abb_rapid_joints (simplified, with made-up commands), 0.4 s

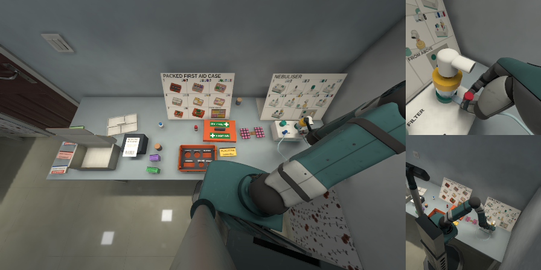R joints 36 38 128 -29 40, 488 -275 107, 40 19 -90, 38 -92 -2, 4, tips 16 33 124, 16 59 126, 6 45 62. Torso joints 694. Base. Camera -5 190 822, 39 12 -92, 29 -96 0
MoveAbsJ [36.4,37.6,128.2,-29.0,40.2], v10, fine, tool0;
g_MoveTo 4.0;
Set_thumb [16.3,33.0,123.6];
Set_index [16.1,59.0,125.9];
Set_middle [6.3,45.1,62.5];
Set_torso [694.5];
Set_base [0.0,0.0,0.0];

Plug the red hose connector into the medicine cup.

MoveAbsJ [36.4,38.8,128.0,-29.6,40.2], v20, fine, tool0;
g_MoveTo 0.0;
Set_thumb [20.4,63.5,110.1];
Set_index [22.1,27.4,109.3];
Set_middle [6.3,45.1,62.4];
